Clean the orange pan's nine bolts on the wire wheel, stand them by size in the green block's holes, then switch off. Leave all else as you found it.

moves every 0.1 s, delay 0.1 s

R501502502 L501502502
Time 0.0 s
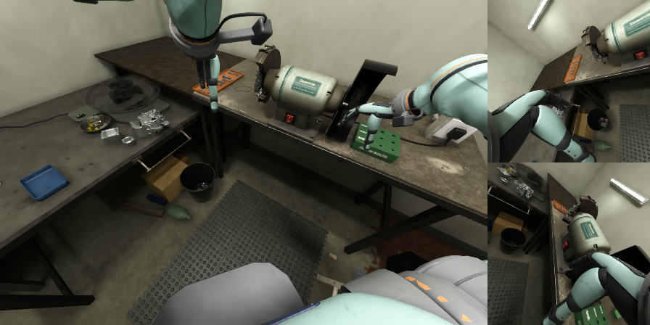C550 R577570336500600500471500596081t513490603i518589604m503590605e632548261 L483543332500600500528500404081t513510603i518411604m503411605e426497273 E483544

R501499502 L501498501
R501492501e500487500 L501491500e499482489
R501484500e500477499 L501483500e502471485
R501478500e500471499 L502476499e503468485
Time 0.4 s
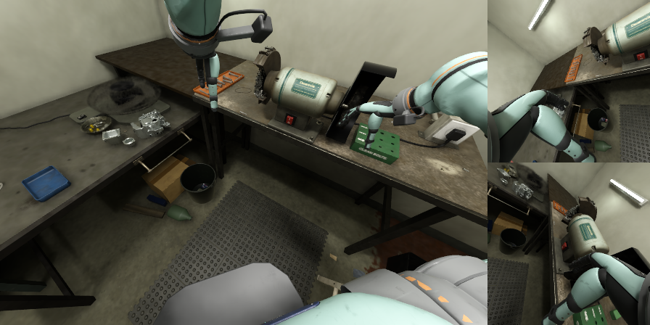C551 R581572340500600500471500596081t513490603i518589604m503590605e635553265 L486545336500600500529500404081t513510603i518411604m503411605e430500276 E483544

R501478501e500472500 L502477500e501471487
R501479503500500500500e500471500 L501479503e501472488
R500482504e500471499 L500482504500500500500e500473489
R499484503e500473499 L500484503e499475490
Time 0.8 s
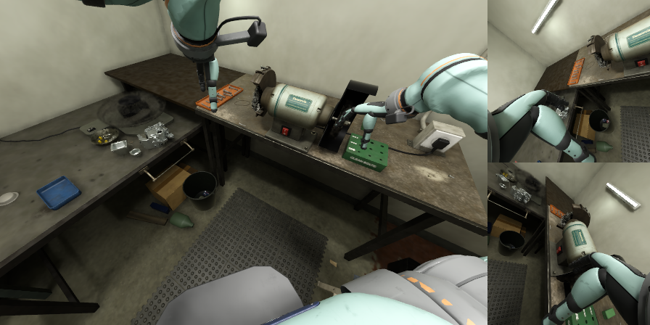C548 R578570341500600501471500596081t513490603i518589604m503590605e632550266 L483543337500600500528500404081t513510603i518411604m503411605e429498273 E483544

R500484503e500474499 L500484503e500475490
R501488503e500477499 L500488503e500476492
R501496503e500483500 L501496504e498481494
hold
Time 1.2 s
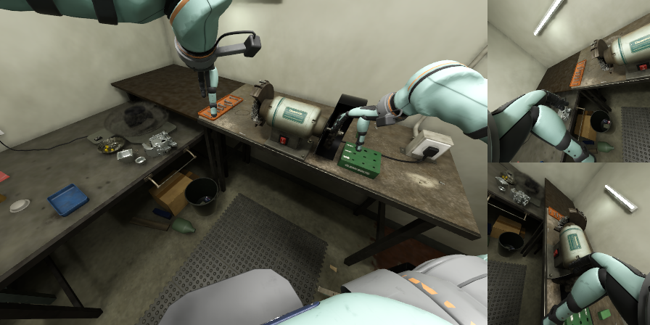C547 R574571345500600501469500595081t513490603i518589604m503590605e630548271 L479544340500600501530501405081t513510603i518411604m503410605e429497273 E483544

hold
hold
R500501503
hold
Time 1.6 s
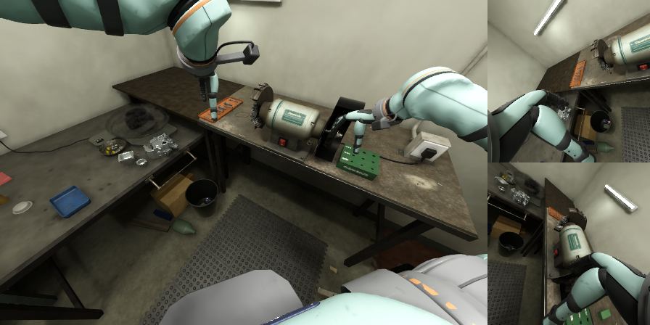C546 R577576350500600500472500596081t513490603i518589604m503590605e631550274 L482549347500600500528500404081t513510603i518411604m503411605e430500282 E483544

L502502501499500499500
L506510501498500497500
L513522501496501492500e494503500
L520533499493501486500e493508504
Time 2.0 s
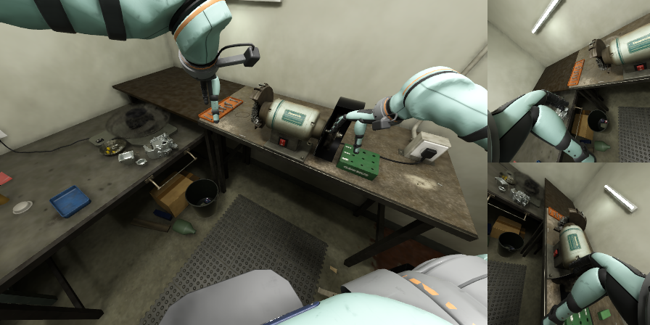C546 R577576350500600501472500596081t513490603i518589604m503590605e631551275 L484552347504600498528497404081t513510603i518411604m503411605e430500283 E483544

L527543495490500480500e490515509
L535550490486498474500e488522513
L542554483482495468500e488527515
L548553476478491462500e485533515
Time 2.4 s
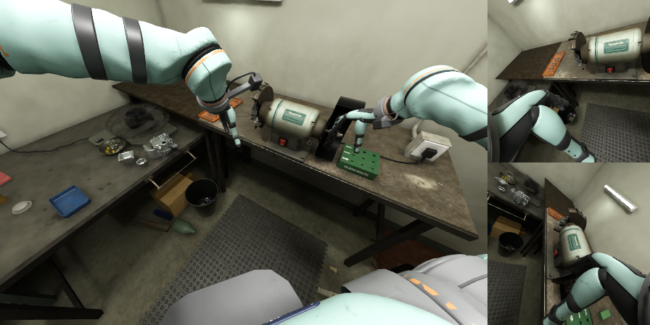C546 R577575350500600501472500596081t513490603i518589604m503590605e631551274 L498570342536591481524471407081t513510603i518411604m503411605e429509288 E483544

L551547470473486458500e483539515
L551538467467481455500e483545514
L548527469461475453500e483551512
L541518474455470453500e484554508
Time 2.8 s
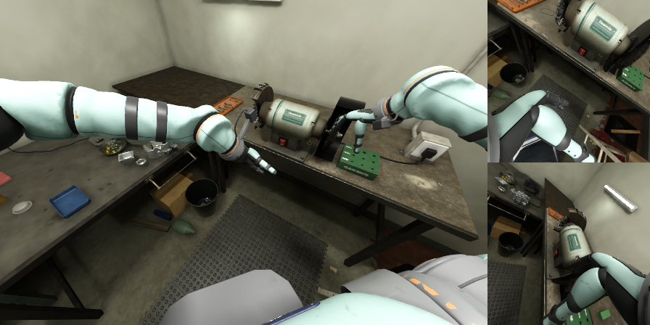C546 R577575350500600501472500596081t513490603i518589604m503590605e631551274 L522587327587538467509424436081t513510603i518411604m503410605e425528297 E483544

L531512482451467454500e487555504
L519511492448465457500e487556499
L508515500446463461500e489556495
L498521502446463464500e492553491
